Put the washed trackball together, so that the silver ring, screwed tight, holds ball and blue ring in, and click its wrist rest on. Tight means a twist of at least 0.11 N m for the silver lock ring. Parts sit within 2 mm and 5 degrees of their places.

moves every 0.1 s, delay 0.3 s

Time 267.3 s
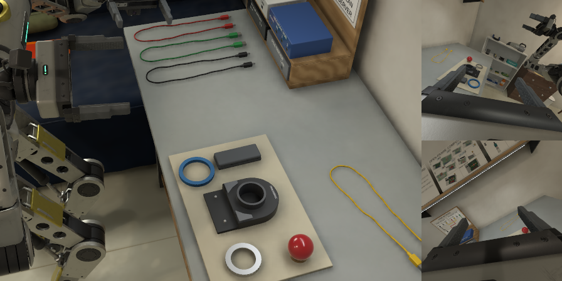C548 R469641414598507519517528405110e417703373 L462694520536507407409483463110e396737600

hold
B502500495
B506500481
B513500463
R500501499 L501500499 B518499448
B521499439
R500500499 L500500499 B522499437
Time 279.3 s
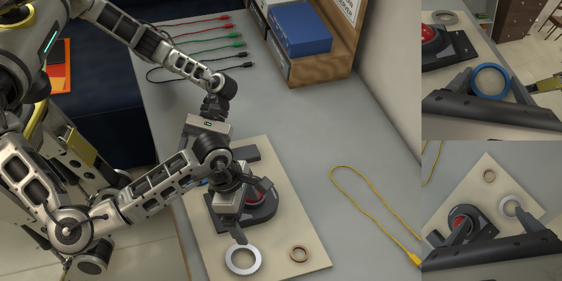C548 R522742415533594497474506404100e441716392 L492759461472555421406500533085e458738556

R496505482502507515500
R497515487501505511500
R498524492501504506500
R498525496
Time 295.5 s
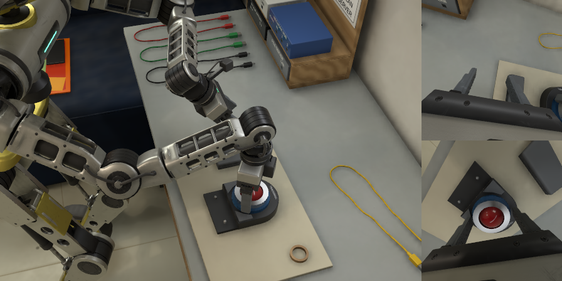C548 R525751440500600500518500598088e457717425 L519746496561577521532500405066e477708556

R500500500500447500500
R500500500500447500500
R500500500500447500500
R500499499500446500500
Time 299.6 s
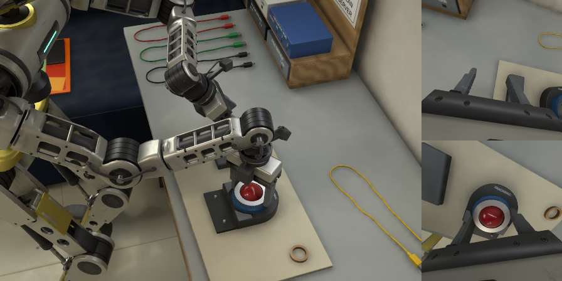C548 R525751440500600500580500440075e457720435 L518746496561577521532500405066e477708556

R500503500500502501500
R500503500500505501500
R500503500500506500500
hold
hold
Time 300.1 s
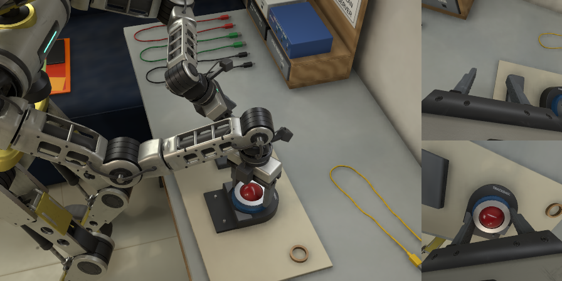C548 R525752440500600500578500437074e457720436 L518746496561577521532500405066e477708556

R500501499
R500500499500502500514
hold
hold
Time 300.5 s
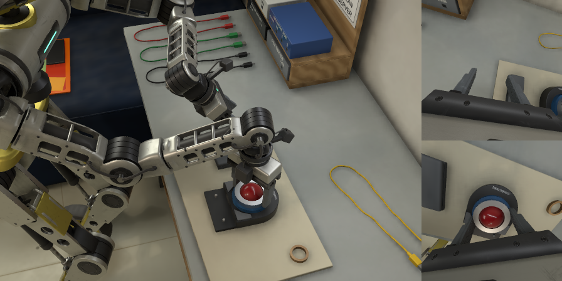C548 R525752440500600500576500434074e457720436 L518746496561577521532500405066e477708556

hold
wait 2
R501495501503500498500 L498502490e502496492
R502490502506500495500 L496504479500501500500e504491482
R502485502509500491500 L494506468e505484471
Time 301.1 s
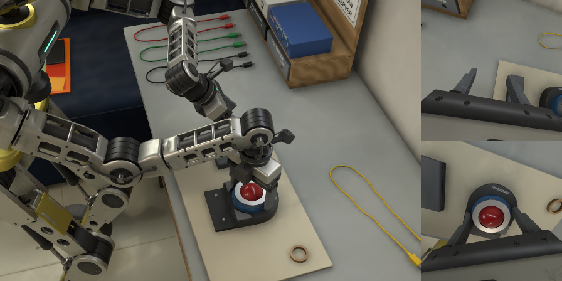C548 R525752440500600500574500433088e457720436 L519746496561577521532500405066e477708556

R502481503511499489500 L493508462499501500500e504480463
R502478501512499488500 L493508463e502479464
R500478496512499487500 L495508470500501500500e499487470
R492480482507498485500 L497510480500501500500
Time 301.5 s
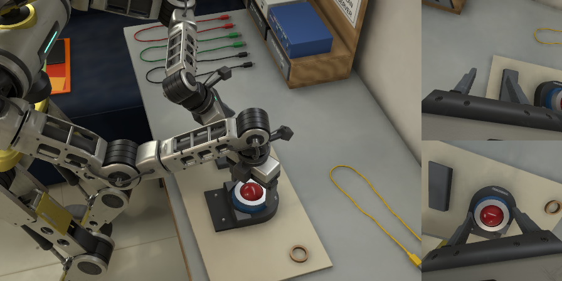C548 R525748441507599508574500433088e456723435 L517748488561577520531500405066e479704549

R484484468502496483522 L498512489
R479487459498495483500 L499513496
R477488456496494483500e474521473 L499511499
R476489455495494483500e472519470 L500507500
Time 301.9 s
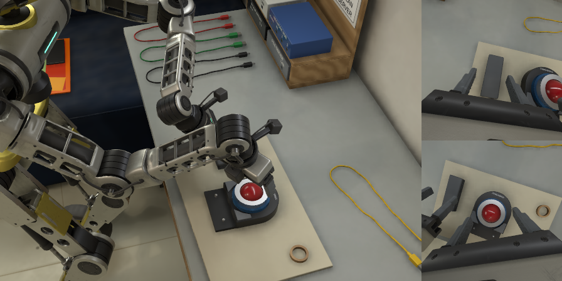C548 R525738438526593524575495435088e452729432 L515752475562576519530500405066e479699535

R476489454495495483500e467516463 L500502500500500500469
R476489454495495483500e461513454
R476488455495495483500e456508453
R476488456495495484500e460506465
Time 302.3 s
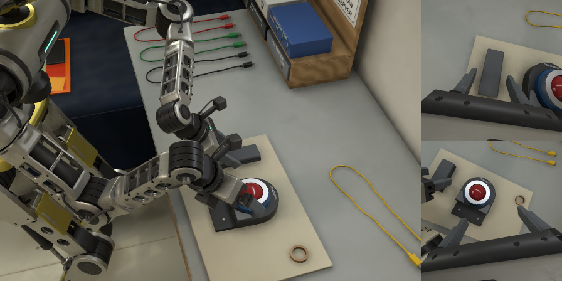C548 R515733419548584523576472442110e441738421 L515756474562576519530500404066e478701534

R477487458496495484500
R480489463496495486500
R483492469496496488500
R488494477498497492500
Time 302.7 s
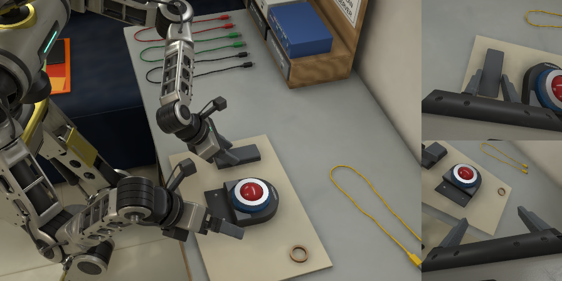C548 R505728399567571522570450450110e424743403 L515756474562576519530500405042e478701534

R492496485499498495500
R497498492499500497500
hold
L500500500
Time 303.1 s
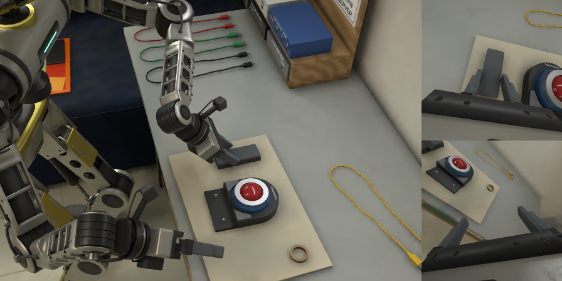C548 R498724385577559524563435457110e415744399 L515756474561577519530500405042e478701534

hold
L500498500
L500490500
L500478500500501500500
L500464498500502500500
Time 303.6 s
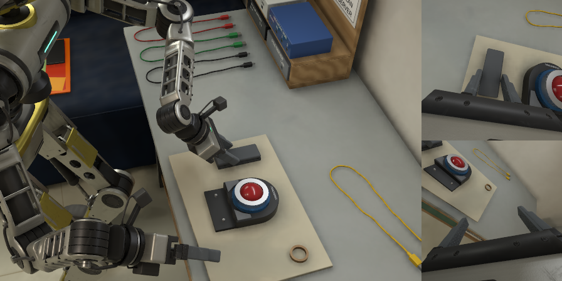C548 R497723383579557523561433457110e414745399 L515756474561577519530500405042e478701534

L499458496500505500500
L499468491500511499500
L498483488501515499500
L498494486502518499500
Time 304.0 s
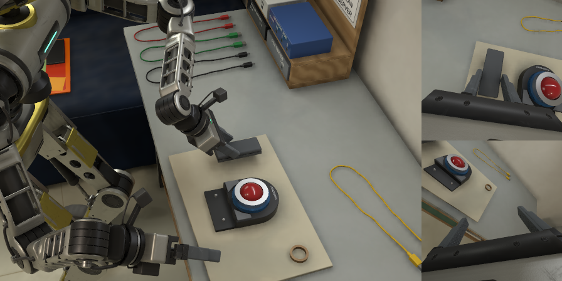C548 R497723383579557523561433457110e414745399 L515747474562577518528500404042e479696535

L498498485501519499500
L497500485501519500500
L497500485501518500500
L496500485501518499500
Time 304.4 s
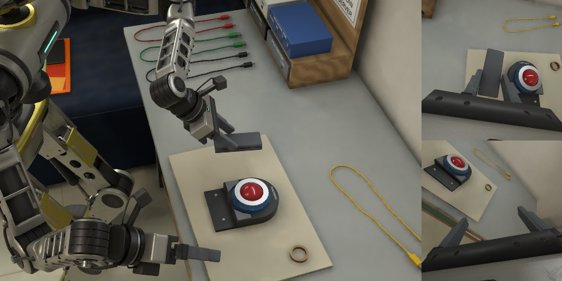C548 R497723383579557523561433457110e414745399 L514738469565576506508501400042e480691537

L496500485500518499500
L496500485500519500500
L497500485501519500500
L496499485501518499500
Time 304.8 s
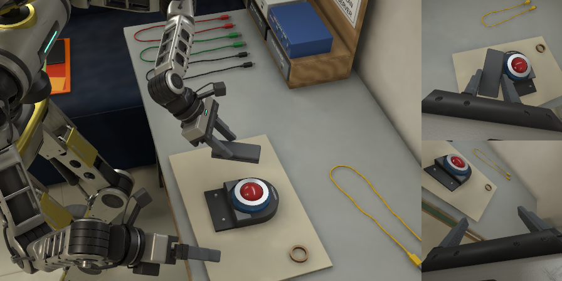C548 R497723383579557523561433457110e414745399 L513738462565575489480503402042e480690540

L496500485501518499500
L496500486501519499500
L496500487501519500500
L495500486501518500500
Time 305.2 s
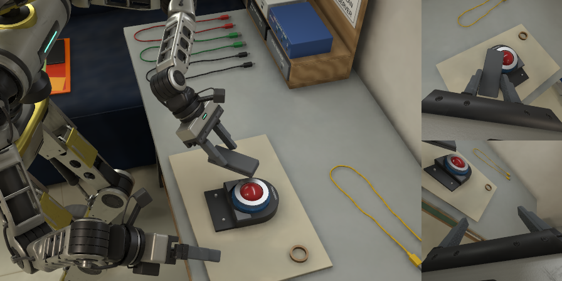C548 R497723383579557523561433457110e414745399 L512738456560575473454504411042e481690542

L495499485500518499500
L494499486500519499500e500497502
Re500500499 L495500487501519500500e500495500
L494501487501518500500
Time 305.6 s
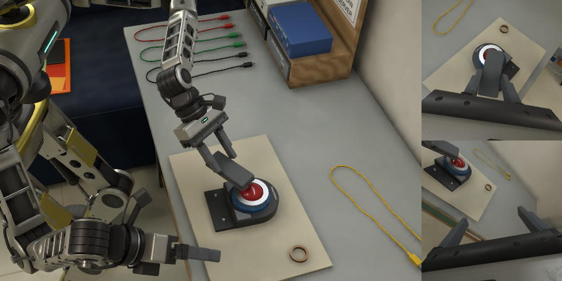C548 R497723383579557523561433457110e414745399 L510738449551576458431506428042e481690544

L494501486501518499500
L495500486501518499500
L495506488501517499500
L496517491500513500500
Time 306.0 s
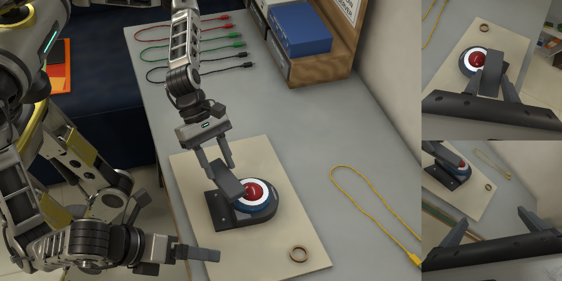C548 R497723383579557523561433457110e414745399 L508738443538576447414507449042e481689544

L497526495500508500500
L499525498
L500517500500501499500
L500509501
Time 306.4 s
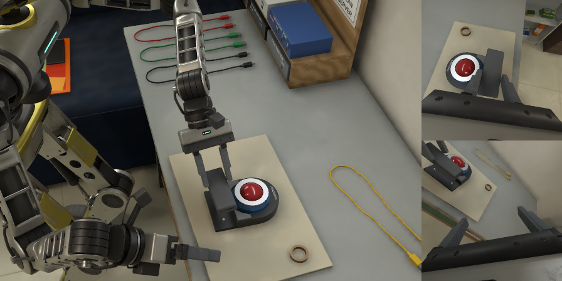C548 R497723383579557523561433457110e414745399 L506741438525576440405508472042e481691542

hold
L500500500
hold
hold
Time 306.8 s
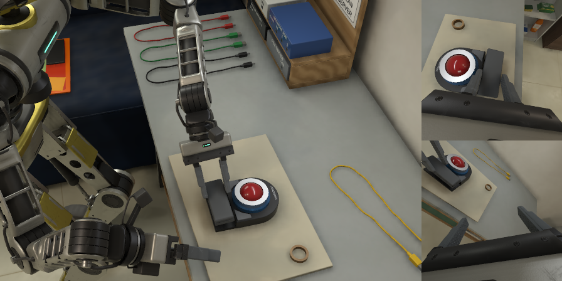C548 R497723383579557523561433457110e414745399 L505749438523576439404509475042e480695541

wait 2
L501502500
L502504501
L502505501
L501506501
L500506500
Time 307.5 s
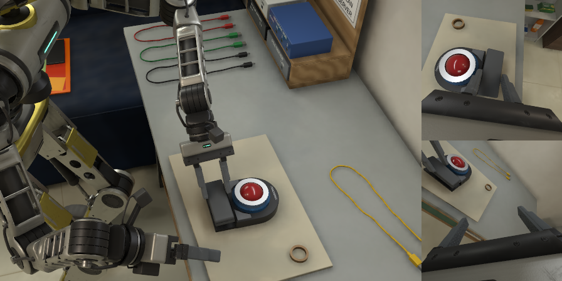C548 R497723383579557523561433457110e414745399 L506750438523576439404509475042e480696541

L500506500
hold
hold
hold
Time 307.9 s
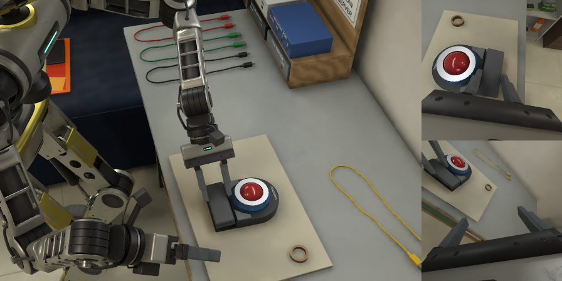C548 R497723383579557523561433457110e414745399 L506752438523576439404509475042e480697541

L500501500500500500510
L500501500500500500504
hold
hold
hold
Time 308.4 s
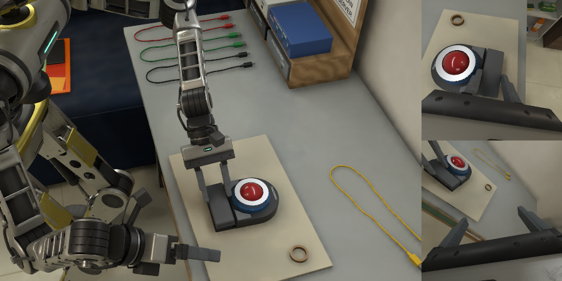C548 R497723383579557523561433457110e414745399 L506753438523576439404509475047e480698541

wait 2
L500495500
L500491499500500501500
L502491496500499503500
L503495492499497505474
L504497490499496506500
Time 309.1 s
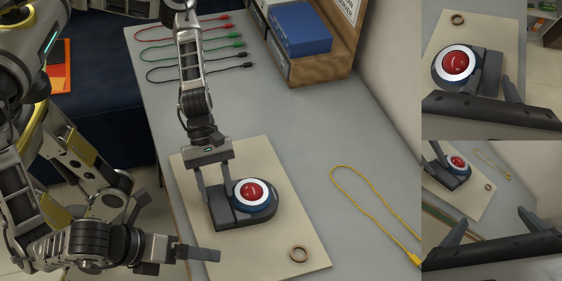C548 R497723383579557523561433457110e414745399 L506753438523576439404509475046e480697541

L503500490499496505500
L502504494499498503500
L500509498
L501510500
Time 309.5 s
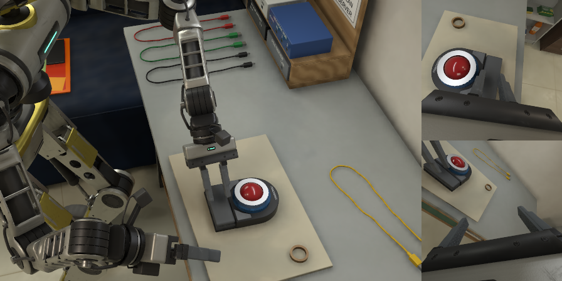C548 R497723383579557523561433457110e414745399 L507750435520577439404503471020e480697538

L500510500
L500510501
R500501500 L500514501
L500517501
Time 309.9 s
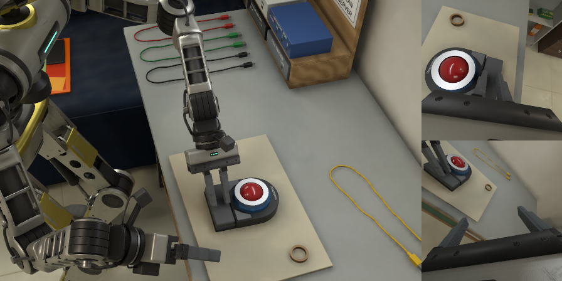C548 R497723383579557523561433457110e414745399 L508753433519577439405500469020e479699536

L500520501
hold
hold
hold
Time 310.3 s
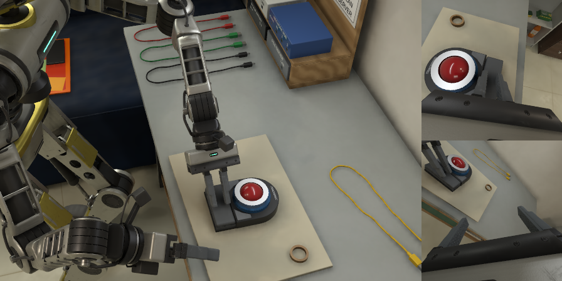C548 R497723384579557523561433457110e414745399 L508753434520575437405500469020e479700536

hold
L500508500
L501496502503499501500e502489498
L505479511501495500500e505480510
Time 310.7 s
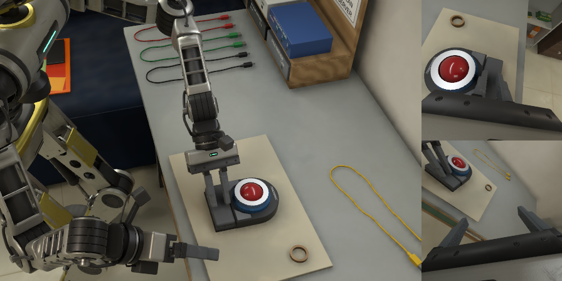C548 R497723384579557523561433457110e414745399 L508753434520575437405500470020e479700537

L511462522497491498540e506479526
L516464534495487497540e505483538
L520473541494484496540
L522478545494483496540
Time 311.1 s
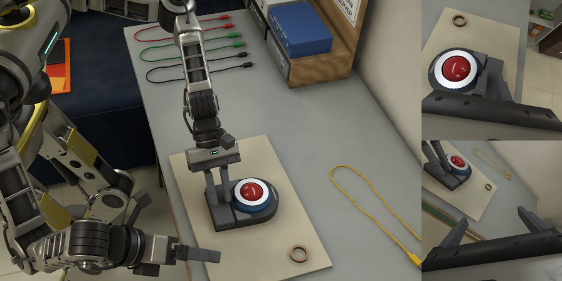C548 R497723383579557523561433457110e414745399 L509749435522576439406500467020e480696538

L523477546494483496529
L522477546494483495500
L521478545494483495500
L519481540494484496500e492497531
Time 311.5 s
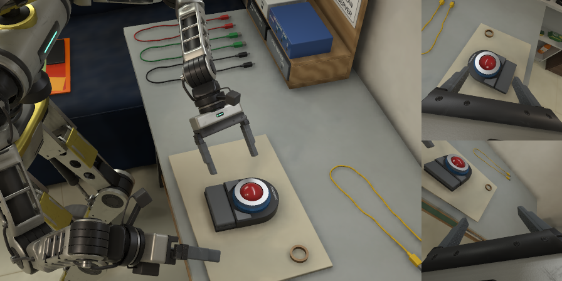C548 R497723383579557523561433457110e414745399 L516736452540569440415502447100e480691556

L516485533495487497500
L511489523497491498500
L507493516498494499500
L504496508
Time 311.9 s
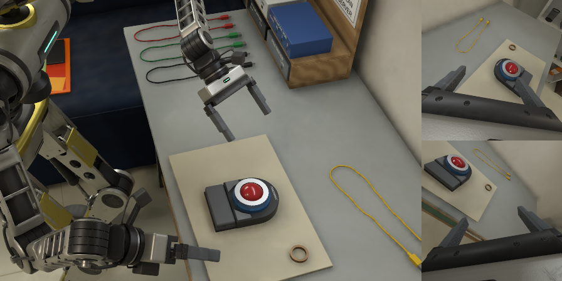C548 R497723383579557523561433457110e414745399 L525727472559561446432501427110e477690572

hold
hold
hold
hold
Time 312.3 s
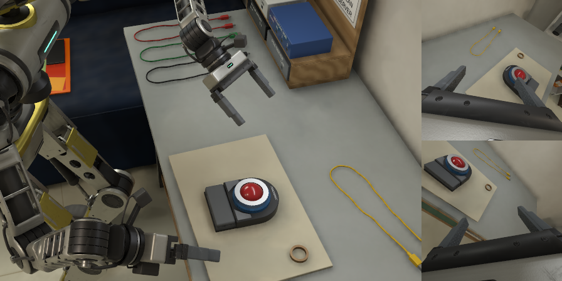C548 R497723383579557523561433457110e414745399 L528723479565557450439500421110e475690577

hold
hold
hold
hold
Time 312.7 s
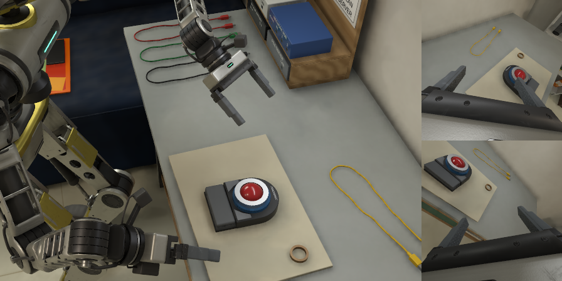C548 R497723383579557523561433457110e414745399 L528723479565557450439500421110e475690577

hold
hold
hold
hold
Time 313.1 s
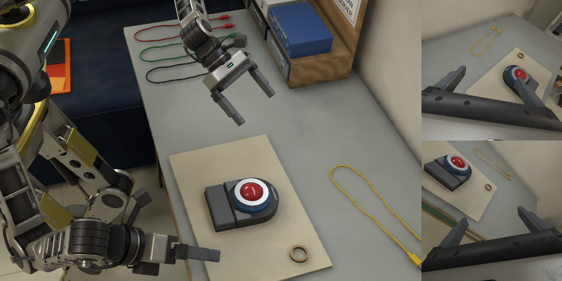C548 R497723383579557523561433457110e414745399 L528723479565557450439500421110e475690577

done
